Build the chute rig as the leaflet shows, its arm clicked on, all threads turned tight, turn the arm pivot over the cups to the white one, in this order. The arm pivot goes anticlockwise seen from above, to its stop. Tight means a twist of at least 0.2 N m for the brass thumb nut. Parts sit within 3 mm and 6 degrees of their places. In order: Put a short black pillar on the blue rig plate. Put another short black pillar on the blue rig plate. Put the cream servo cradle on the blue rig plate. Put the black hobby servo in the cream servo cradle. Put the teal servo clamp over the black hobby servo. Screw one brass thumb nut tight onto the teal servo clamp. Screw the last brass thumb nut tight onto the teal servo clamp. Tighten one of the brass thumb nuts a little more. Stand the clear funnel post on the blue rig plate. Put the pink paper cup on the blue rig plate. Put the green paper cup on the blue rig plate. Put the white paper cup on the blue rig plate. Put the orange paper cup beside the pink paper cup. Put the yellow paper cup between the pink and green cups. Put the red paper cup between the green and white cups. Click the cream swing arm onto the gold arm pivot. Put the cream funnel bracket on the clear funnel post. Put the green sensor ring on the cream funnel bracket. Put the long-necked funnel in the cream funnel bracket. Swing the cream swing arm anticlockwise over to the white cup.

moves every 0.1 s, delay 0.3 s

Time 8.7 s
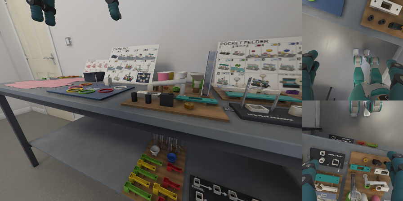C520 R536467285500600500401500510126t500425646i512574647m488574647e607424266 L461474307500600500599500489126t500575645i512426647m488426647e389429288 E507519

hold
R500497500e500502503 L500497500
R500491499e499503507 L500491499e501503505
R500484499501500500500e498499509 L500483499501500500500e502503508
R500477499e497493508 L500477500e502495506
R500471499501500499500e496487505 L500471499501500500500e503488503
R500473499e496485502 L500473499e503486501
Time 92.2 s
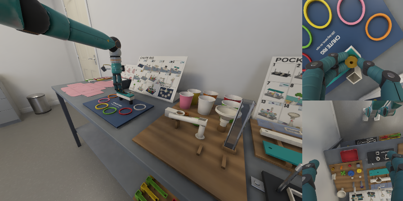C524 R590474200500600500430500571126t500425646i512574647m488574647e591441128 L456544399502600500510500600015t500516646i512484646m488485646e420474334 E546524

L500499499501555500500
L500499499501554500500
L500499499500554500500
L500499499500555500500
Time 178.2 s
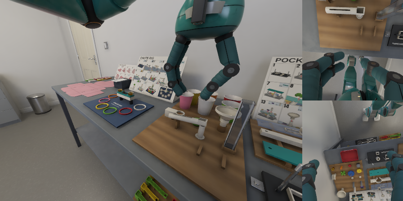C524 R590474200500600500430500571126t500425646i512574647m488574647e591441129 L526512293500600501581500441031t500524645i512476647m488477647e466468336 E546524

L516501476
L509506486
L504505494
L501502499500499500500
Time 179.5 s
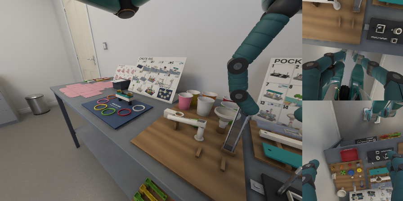C524 R589476203501600501431500572126t500425646i512574647m488574647e591442135 L537512280501600501582500443031t500524645i512476647m488477647e488468336 E546524

B547514490
B537511492
B523507494
hold
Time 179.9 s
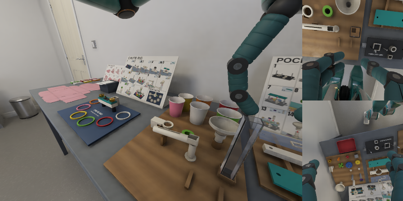C524 R591475202500600500430500572126t500425646i512574647m488574647e591441132 L539512279500600500582500443031t500524645i512476647m488477647e488467333 E546524

hold
hold
hold
hold
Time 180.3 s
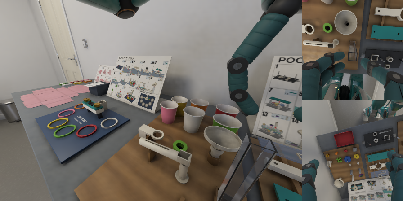C524 R588475199500600500430500571126t500425646i512574647m488574647e588441127 L535512275500600500583500444031t500524645i512476647m488477647e482467327 E546524

hold
hold
hold
hold
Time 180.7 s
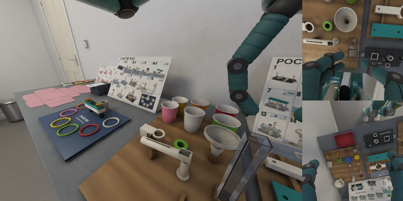C524 R585475200500600500430500571126t500425646i512574647m488574647e586442129 L532512277500600500583500444031t500524645i512476647m488477647e479467328 E546524

hold
L500508500500501500500t500505500i500495500m500495500
L500514499t500506500m500494500
L499510499500501500500
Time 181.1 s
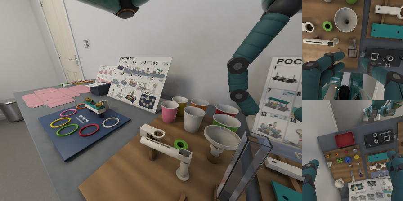C524 R585475200500600500430500571126t500425646i512574647m488574647e586442129 L532512276500600500583500444031t500524645i512476647m488477647e479467328 E546524

hold
L500500500
hold
L501502500
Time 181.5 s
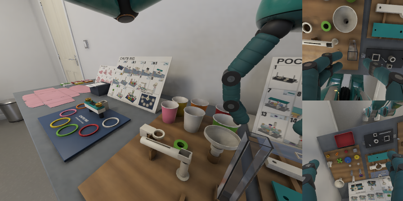C524 R585475200500600500430500571126t500425646i512574647m488574647e586441129 L532516276500600500582500443041t500530645i512472647m488472647e479469328 E546524

L501510500
L501518500500501500500
L500521500
L500521500
L500522500
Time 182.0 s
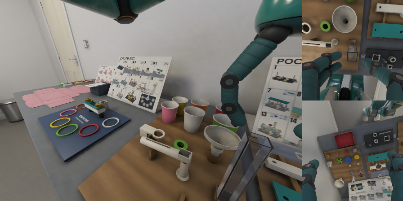C524 R585475200500600500430500571126t500425646i512574647m488574647e586442129 L532519276500600500582500443042t500530645i512472647m488471647e479472328 E546524

L499522500
L499521500
L500521499
L500520500
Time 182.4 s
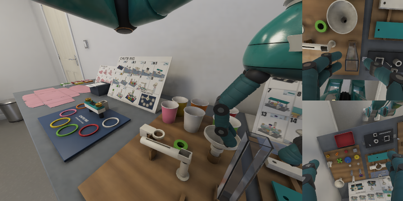C524 R585475200500600500430500571126t500425646i512574647m488574647e586442129 L532529276500600500582500442042t500530645i512472647m488471647e478478328 E546524

L500517500
L500510500
hold
hold
